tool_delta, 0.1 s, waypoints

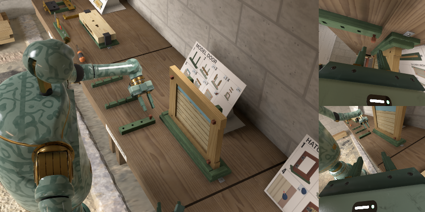R 34 1079 756, -6 34 94, 100 1 6, 54. L -49 1238 1432, 38 64 -67, 87 0 49, 32. Base. Camera 1323, 0 65 76, 100 0 0

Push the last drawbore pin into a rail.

R500499500500501498500 L503499505500500500500 B500500500
